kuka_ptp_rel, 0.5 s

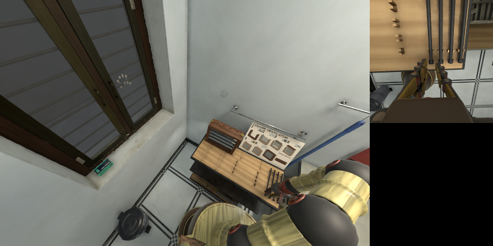R joints 49 40 46 81 2 14 -30, 371 -382 79, 1 0 -100, -36 -93 -1, 21. Torso joints 500. Base. Camera 52 202 1158, 62 14 -77, 22 -97 0

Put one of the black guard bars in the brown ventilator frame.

PTP_REL {A1 -0.14, A2 0.16, A3 -0.05, A4 -0.15, A5 -0.04, A6 0.02, A7 0.18}
